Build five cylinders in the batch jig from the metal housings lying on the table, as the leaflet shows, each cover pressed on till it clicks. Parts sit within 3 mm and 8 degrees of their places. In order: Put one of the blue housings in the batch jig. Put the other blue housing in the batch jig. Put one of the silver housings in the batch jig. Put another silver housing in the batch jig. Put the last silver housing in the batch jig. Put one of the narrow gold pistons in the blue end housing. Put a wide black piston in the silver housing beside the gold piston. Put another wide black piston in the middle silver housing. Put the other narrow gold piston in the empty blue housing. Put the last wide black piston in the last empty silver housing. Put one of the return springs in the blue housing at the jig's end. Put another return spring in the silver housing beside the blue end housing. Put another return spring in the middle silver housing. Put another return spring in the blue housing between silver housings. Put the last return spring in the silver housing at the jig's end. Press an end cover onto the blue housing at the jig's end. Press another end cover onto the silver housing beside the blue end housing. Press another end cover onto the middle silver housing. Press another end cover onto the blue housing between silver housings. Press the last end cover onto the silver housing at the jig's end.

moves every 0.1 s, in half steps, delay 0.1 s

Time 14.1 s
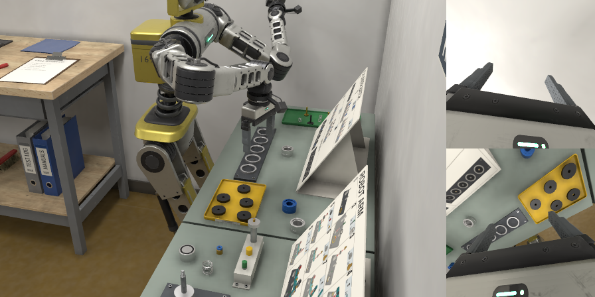C529 R529663564501600500439500421110e487592507 L563590778513458590477587544110e551640662

L501356423567528512500
L504366409566528513500e476550602
L506376395566528516500e480532609
L508390381566528516500
L508404371566528516500
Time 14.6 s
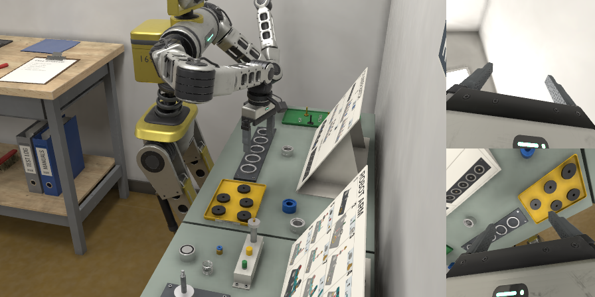C529 R529663564501600500439500421110e488592507 L564554756539419544488543589110e546652685

L507418361565528518500
L505434354566526519500
L503456347566524519500
L504476343566524519500
L503498341565524521500
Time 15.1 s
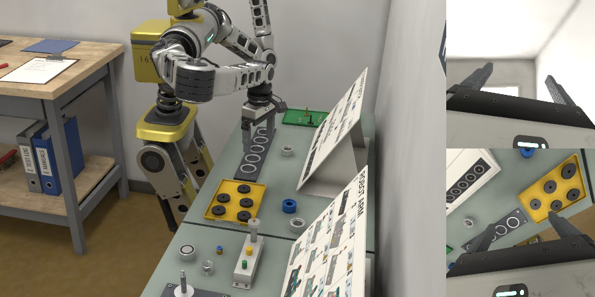C529 R529663564500600500439500421110e488592507 L567534719557420482510484598110e544648712

L501520343566524522500
L502544348565522523500
L501568358565520523500
L502592372565518526500
L502610387565518526500
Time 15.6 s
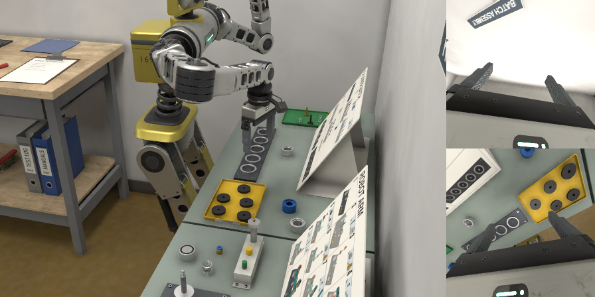C529 R529663564500600500439500421110e488592507 L568542678560460431537438569110e542635730

L501626406564516528500
L500638425564514528500e482462535
L500648446565514529500e481464534
L495654466565514529500e488472522
L492656485564514528500
